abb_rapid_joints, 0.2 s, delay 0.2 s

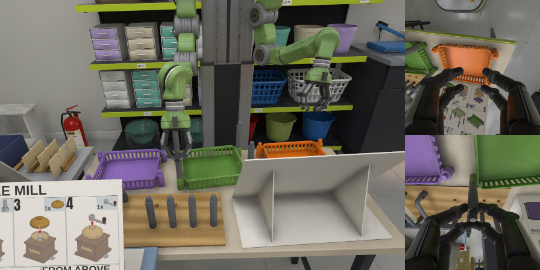R joints 7 -6 35 75 150 101 52, 565 -246 140, 35 -2 -94, -1 100 -2, 12, tips 18 -14 144, 18 15 145, -18 5 141, -18 -5 142. L joints 31 -37 40 113 150 133 19, 354 272 195, 30 -19 -94, 0 98 -19, 34, tips 18 25 147, 18 -25 147, -18 -25 147, -18 25 147. Torso joints 773. Base. Camera 1258 -190 613, -87 3 -50, 5 100 -3
T_ROB_R: MoveAbsJ [6.6,-5.6,35.0,74.6,150.3,100.8,51.7], vmax, fine, tool0;
T_ROB_R: g_MoveTo 12.4;
T_ROB_R: Set_thumb [18.0,-13.6,143.9];
T_ROB_R: Set_index [18.4,14.9,144.6];
T_ROB_R: Set_middle [-18.4,4.7,141.5];
T_ROB_R: Set_ring [-18.4,-4.8,141.7];
T_ROB_L: MoveAbsJ [30.6,-36.9,39.8,112.6,149.6,133.0,18.6], vmax, fine, tool0;
T_ROB_L: g_MoveTo 33.9;
T_ROB_L: Set_thumb [18.4,25.3,146.8];
T_ROB_L: Set_index [18.4,-24.6,146.7];
T_ROB_L: Set_middle [-18.4,-24.6,146.7];
T_ROB_L: Set_ring [-18.4,24.7,146.6];
Set_torso [773.4];
Set_base [0.0,0.0,0.0];

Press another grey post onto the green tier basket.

T_ROB_R: MoveAbsJ [6.6,-6.7,36.3,75.9,149.3,103.1,50.8], vmax, fine, tool0;
T_ROB_R: g_MoveTo 0.0;
T_ROB_R: Set_thumb [18.4,12.1,130.3];
T_ROB_R: Set_index [18.4,-24.5,119.8];
T_ROB_R: Set_middle [-18.4,-23.8,122.4];
T_ROB_R: Set_ring [-18.4,23.8,122.6];
T_ROB_L: MoveAbsJ [30.7,-37.0,40.0,112.6,149.5,133.3,18.3], vmax, fine, tool0;
T_ROB_L: g_MoveTo 34.6;
T_ROB_L: Set_thumb [18.4,26.0,146.8];
T_ROB_L: Set_index [18.4,-24.6,146.8];
T_ROB_L: Set_middle [-18.4,-24.6,146.8];
T_ROB_L: Set_ring [-18.4,24.6,146.8];
Set_base [0.1,0.0,0.0];
